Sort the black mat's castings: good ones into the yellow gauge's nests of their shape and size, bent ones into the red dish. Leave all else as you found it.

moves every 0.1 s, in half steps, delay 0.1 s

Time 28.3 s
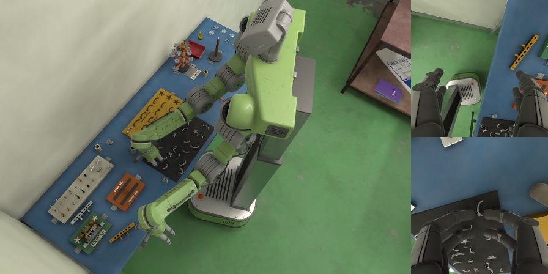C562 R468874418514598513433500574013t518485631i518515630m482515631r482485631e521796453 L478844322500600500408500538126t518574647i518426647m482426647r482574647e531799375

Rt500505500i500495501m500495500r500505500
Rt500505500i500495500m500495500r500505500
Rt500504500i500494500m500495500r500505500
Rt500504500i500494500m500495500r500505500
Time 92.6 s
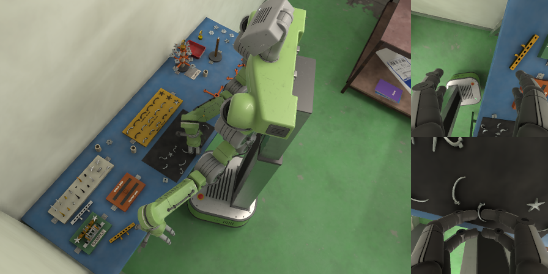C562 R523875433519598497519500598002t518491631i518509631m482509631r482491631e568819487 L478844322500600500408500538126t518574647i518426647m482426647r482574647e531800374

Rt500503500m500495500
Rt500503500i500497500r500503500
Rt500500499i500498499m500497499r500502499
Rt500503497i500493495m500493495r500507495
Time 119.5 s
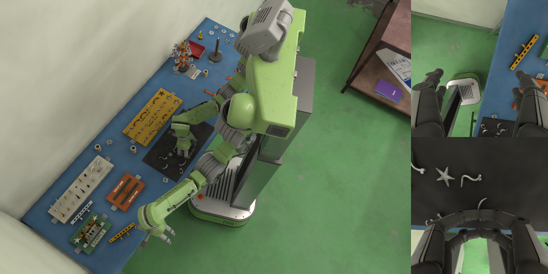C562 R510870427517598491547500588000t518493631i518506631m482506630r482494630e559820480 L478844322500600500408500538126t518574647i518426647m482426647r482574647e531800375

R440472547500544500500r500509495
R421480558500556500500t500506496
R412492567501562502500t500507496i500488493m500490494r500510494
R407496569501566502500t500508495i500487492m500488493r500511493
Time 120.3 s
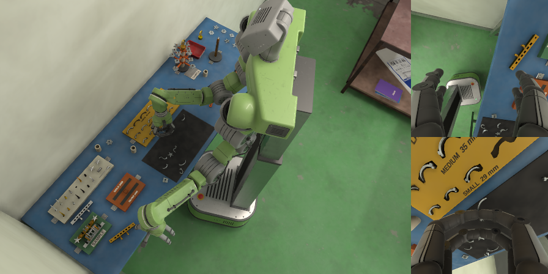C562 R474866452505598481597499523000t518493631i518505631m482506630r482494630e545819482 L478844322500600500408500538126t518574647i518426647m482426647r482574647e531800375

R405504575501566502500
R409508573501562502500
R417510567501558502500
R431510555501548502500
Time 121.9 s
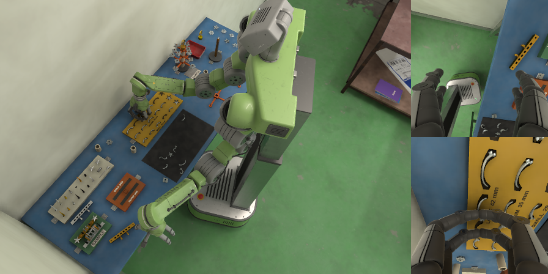C562 R446872474492598483591500459000t518493631i518505631m482506630r482494630e528816487 L478844322500600500408500538126t518574647i518426647m482426647r482574647e531800375

R503506501t500506496i500490493m500491494r500509494
R503502501t500502499i500496498m500497498r500503498
Rt500499500i500501500m500501500r500499500
Rt500498500
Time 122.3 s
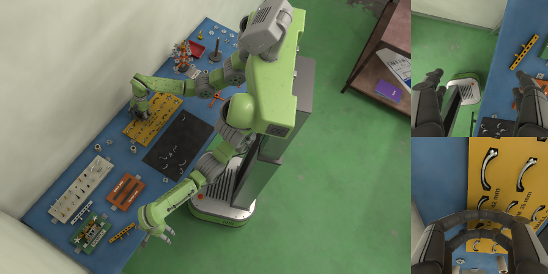C562 R446873474492598483591500459000t518493631i518506631m482506631r482494630e528816487 L478844322500600500408500538126t518574647i518426647m482426647r482574647e531800375

Rt500498500i500503500m500502500r500498500
Rt500496500i500506500m500504500r500496500
Rt500494500i500509500m500507500r500493500
hold
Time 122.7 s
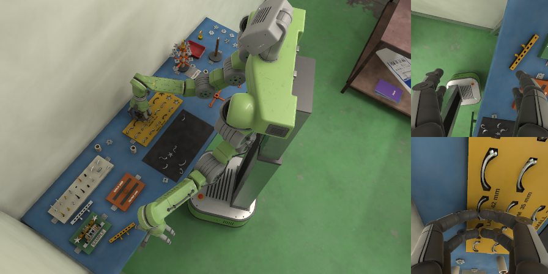C562 R447873474492598483591500459007t518488631i518511631m482511631r482489630e529816487 L477844322500600500408500538126t518574647i518426647m482426647r482574647e531800375

hold
Ri500501499m500502500r500498500
hold
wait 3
R503494501
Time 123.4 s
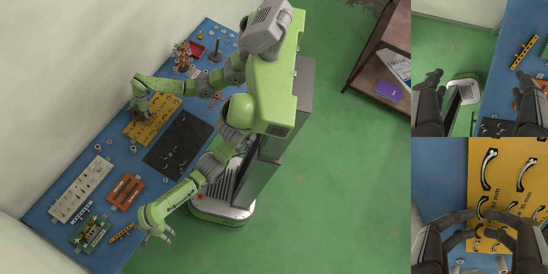C562 R447873474492598483591500459013t518485631i518515630m482515631r482485631e529816487 L477844322500600500408500538126t518574647i518426647m482426647r482574647e531800375

R504488500
R510478493500492500500
R520474482500478500500
R541472460500458500500
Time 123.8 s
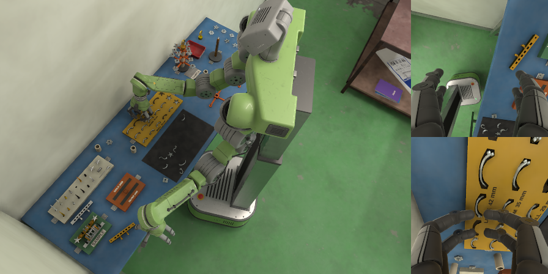C562 R448870472493598482594500465013t518485631i518515630m482515631r482485631e529816487 L477844322500600500408500538126t518574647i518426647m482426647r482574647e531800375

R561478442500438500500
R575486426500420500500
R585492419500408500500
R589498417500404500500
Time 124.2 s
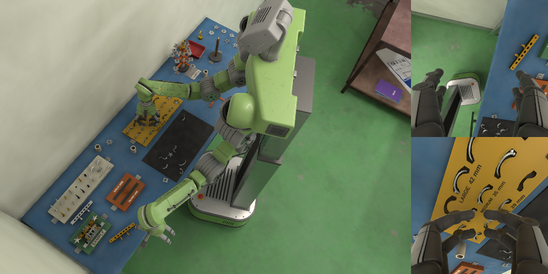C562 R463867458503598482599501517013t518485631i518515630m482515631r482485631e536817482 L478844322500600500408500538126t518574647i518426647m482426647r482574647e531800375

R590500419499404498500
R588500420499402498500
R587500423499402498500
R583500424499404498500
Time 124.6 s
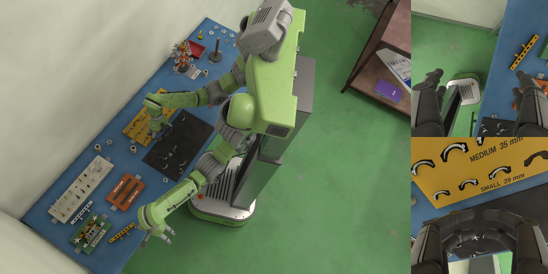C562 R481867441514598488565500576013t518485631i518515630m482515631r482485631e543816477 L477844322500600500408500538126t518574647i518426647m482426647r482574647e531800375

R582498427499404498500
R578500427497402499500
R577502430497404499500
R570504433500410500500
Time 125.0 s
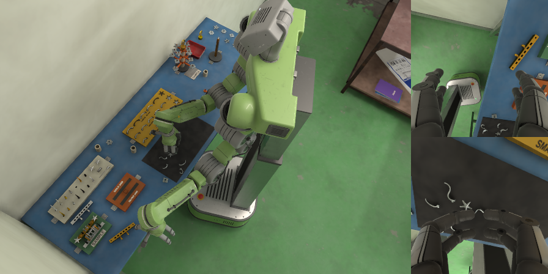C562 R495867428519598498511500599013t518485631i518515630m482515631r482485631e546814473 L478844322500600500408500538126t518574647i518426647m482426647r482574647e531800375

R564506438500416500500
R551506449499430498500
R540506459497446499500
R527504474497466499500
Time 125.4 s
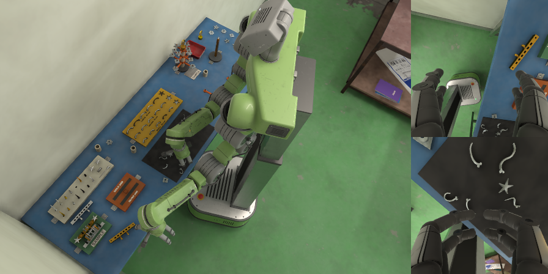C562 R507868416517598509456499590013t518485631i518515630m482515631r482485631e549812467 L478844322500600500408500538126t518574647i518426647m482426647r482574647e531800375

R515502486500480500500
R506500495500492500500
hold
hold
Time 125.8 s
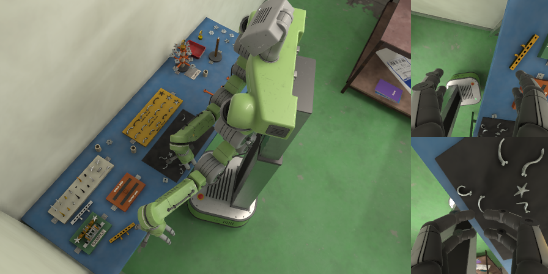C562 R509869413516598511445500584013t518485631i518515630m482515631r482485631e550811465 L477844322500600500408500538126t518574647i518426647m482426647r482574647e531800375

hold
R501508502
R498518501
R498524501
R500522500
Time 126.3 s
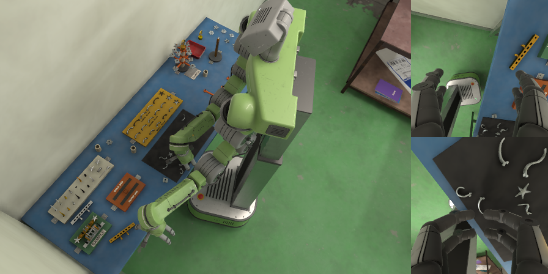C562 R509871413516598511445500584013t518485631i518515630m482515631r482485631e549812465 L478844322500600500408500538126t518574647i518426647m482426647r482574647e531800375

R503518501
R503512501t500504500i500498500m500497500r500503500
Rt500506500i500495500m500495500r500505500
Rm500495500r500505500
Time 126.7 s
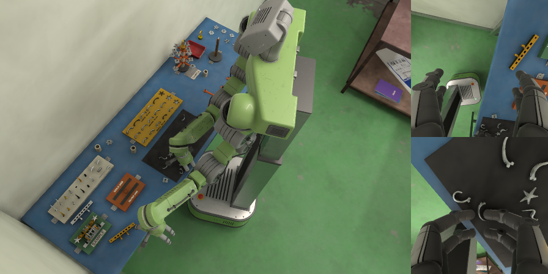C562 R509875413516598511445500584010t518487631i518514630m482513631r482487631e549813465 L477844322500600500408500538126t518574647i518426647m482426647r482574647e531800375

Rt500504500i500495500m500495500r500505500
Rt500504500i500495500m500495500r500505500
Rt500504500i500495500m500495500r500505500
Rt500500499i500499500m500499499r500501500
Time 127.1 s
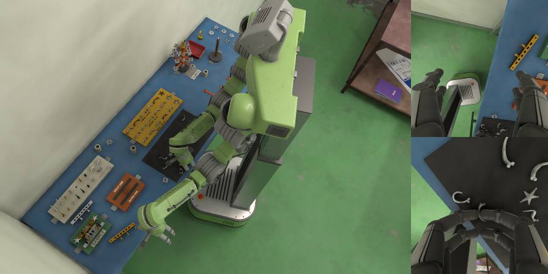C562 R509875413516598511445500584000t518493631i518508631m482507631r482493631e549813465 L478844322500600500408500538126t518574647i518426647m482426647r482574647e531800375

Rt500502497i500496497m500495497r500504497
Rt500506495i500491494m500490494r500509494
R501492502t500509495i500487493m500487492r500513492
R502484504500502500500
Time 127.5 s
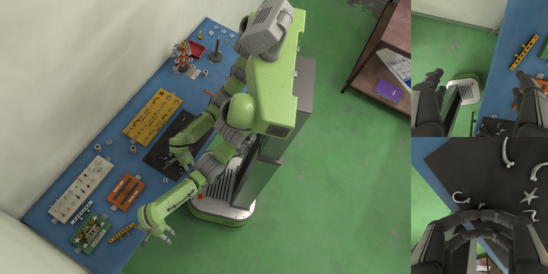C562 R509875413516598511445500584000t518493630i518507630m482505630r482494630e549813465 L478844322500600500408500538126t518574647i518426647m482426647r482574647e531800375

R499474512498510501500
R493468523500520500500i500487492
R483466544500540500500t500509494
R475470563500560500500
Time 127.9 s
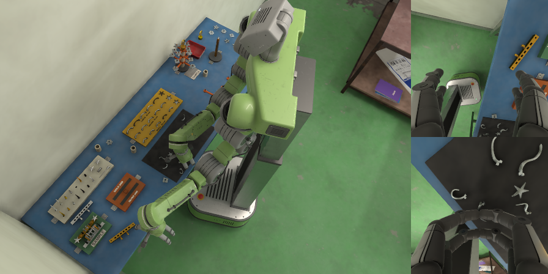C562 R508870415516598509451500587000t518494631i518507631m482506630r482494630e550812466 L478844322500600500408500538126t518574647i518426647m482426647r482574647e531800375

R468482580500578500500
R459492591502590499500
R457498594502592499500
R454498593500592500500
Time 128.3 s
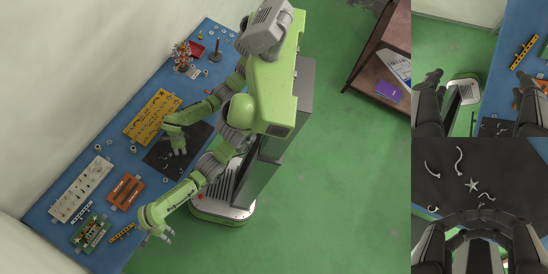C562 R500866432519598498509500600000t518494631i518507631m482506630r482494630e552815477 L478844322500600500408500538126t518574647i518426647m482426647r482574647e531800375

R450500595500594500500
R449500596502594499500
R448500599502592499500
R446498599503592501500
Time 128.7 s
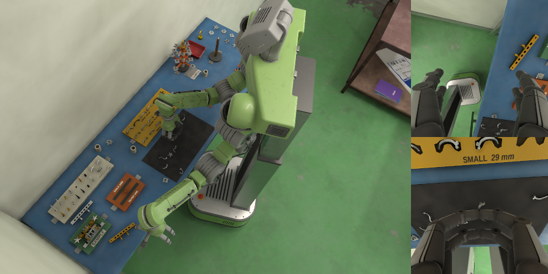C562 R490866451514598486569500572000t518494631i518507631m482506630r482494630e553818484 L478844322500600500408500538126t518574647i518426647m482426647r482574647e531800374

R445500602503594501500
R443500603503594501500
R442502606501594502500
R442502606501592502500
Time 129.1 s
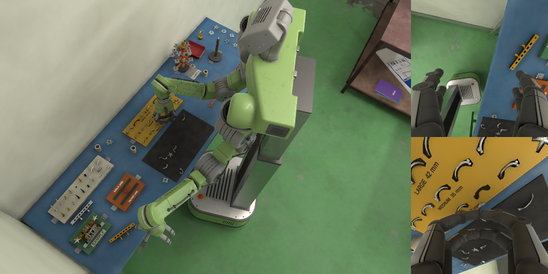C562 R477866472503598480599500514000t518494631i518507631m482506630r482494630e551821488 L478844322500600500408500538126t518574647i518426647m482426647r482574647e531800374

R444506605502588499500
R449510598502582499500
R458512583503568501500
R469512564501552502500
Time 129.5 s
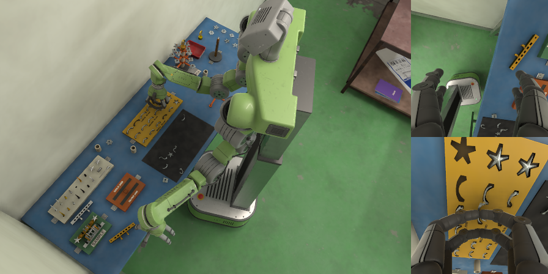C562 R466868493492598482589499455000t518494631i518507631m482506630r482494630e545821493 L477844322500600500408500538126t518574647i518426647m482426647r482574647e531800374

R480508541501534502500
R490506525501520502500
R496502511503510501500
hold
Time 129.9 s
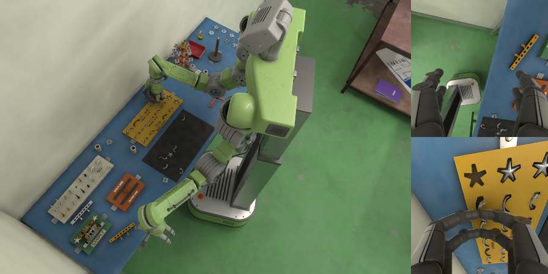C562 R462870501488598485577500436000t518494631i518507631m482506630r482494630e544821494 L478844322500600500408500538126t518574647i518426647m482426647r482574647e531800374

hold
hold
R503504501500498500500
R503510501
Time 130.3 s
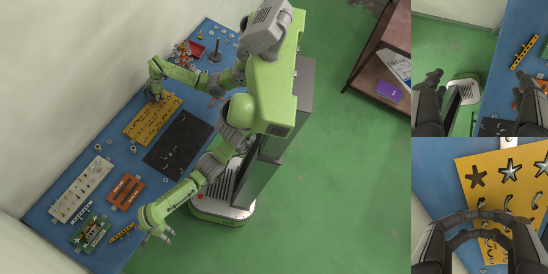C562 R462870501487598486576500435000t518494631i518507631m482506630r482494630e544822494 L478844322500600500408500538126t518574647i518426647m482426647r482574647e531800375

R503512501
R503512501
R503508501
R503506501t500507496i500490494m500490495r500510495
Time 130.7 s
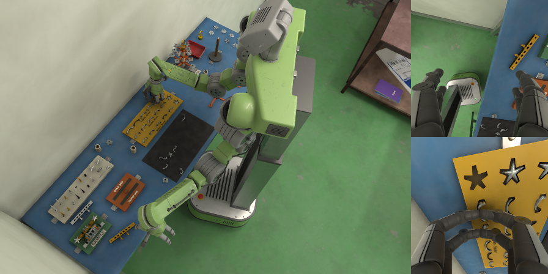C562 R462873501488598486577500436000t518494631i518507631m482506630r482494630e544822494 L478844322500600500408500538126t518574647i518426647m482426647r482574647e531800375

Rt500502498i500496498m500497498r500503498
Rt500499500i500501500m500501500r500499500
Rt500498500
Rt500496500i500505500m500504500r500496500
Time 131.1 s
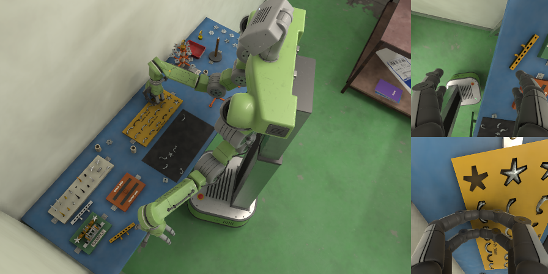C562 R462873501488598486577500436000t518493631i518507631m482507631r482493630e544822494 L478844322500600500408500538126t518574647i518426647m482426647r482574647e531800375

Rt500492500i500508500m500508500r500493500
Rt500494499r500493500
Ri500504500
hold
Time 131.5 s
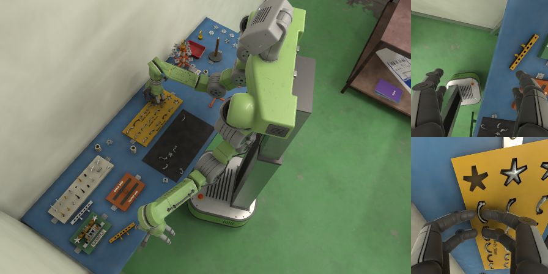C562 R462873501488598486577500436012t518486631i518514631m482514631r482487630e544822494 L478844322500600500408500538126t518574647i518426647m482426647r482574647e531800374

hold
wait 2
Rt500506500i500495500m500495500r500505500
hold
Ri500495500m500495500r500505500
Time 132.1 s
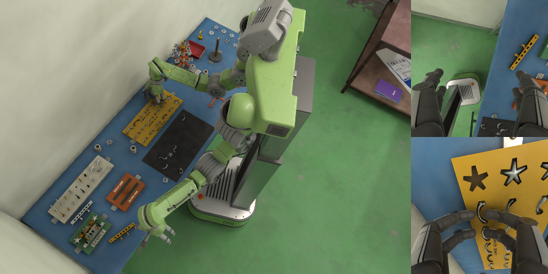C562 R462873501488598486577500436006t518490630i518511631m482512631r482488631e544822494 L478844322500600500408500538126t518574647i518426647m482426647r482574647e531800374

Rt500503500i500494500m500495500r500505500
Rt500503500i500494500m500495500r500505500
Rt500503500m500495500r500505500
R500500500i500499499m500499500r500501500
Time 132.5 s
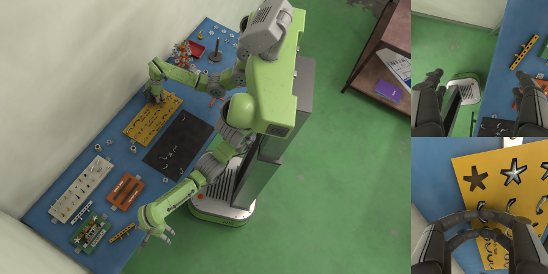C562 R462873501488598486577500436000t518493631i518506632m482507631r482493631e544822494 L478844322500600500408500538126t518574647i518426647m482426647r482574647e531800375

Rt500502499i500495497m500496498r500504498
R500498500t500504497i500492495m500493495r500507495
Rt500505496i500489494m500490494r500509494
Rt500503498i500495497m500496497r500504498
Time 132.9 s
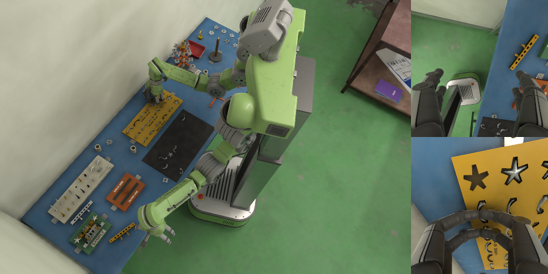C562 R461873501488598486577500436000t518493631i518506631m482506630r482494630e544822494 L478844322500600500408500538126t518574647i518426647m482426647r482574647e531800375

R502500499t500501500i500501500m500501501r500499501
Rt500499500i500502500m500502501r500498501
Rt500496500i500505499m500504500r500496500
Rt500492501i500508500m500508500r500492500
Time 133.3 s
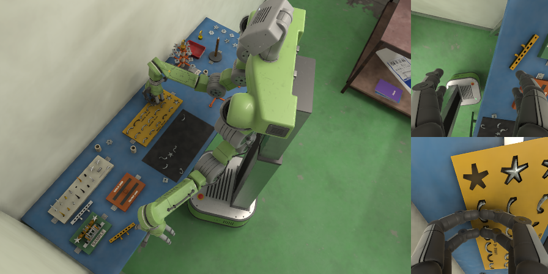C562 R461873500488598486577500436001t518491631i518508631m482508631r482492631e544822494 L478844322500600500408500538126t518574647i518426647m482426647r482574647e531800374

Rt500494500i500507500
Rm500505500r500495500
hold
hold
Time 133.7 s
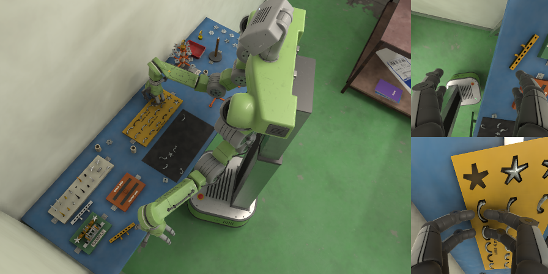C562 R461873500488598486577500436014t518485631i518515631m482515631r482485631e544822494 L478844322500600500408500538126t518574647i518426647m482426647r482574647e531800374

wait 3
R503494501
R503488501
R511480495500498500500
R523474487500494500500
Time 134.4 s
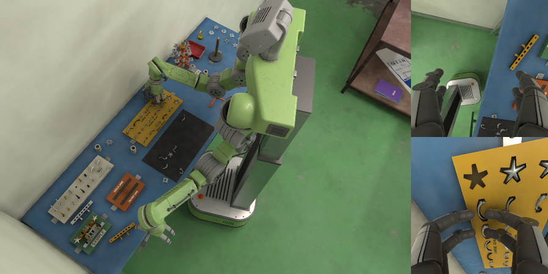C562 R462871500488598486577500436014t518485631i518515631m482515631r482485631e544822494 L477844322500600500408500538126t518574647i518426647m482426647r482574647e531800374

R542472473500488500500
R561478462500484500500
R578486449500482500500
R588494442497478499500
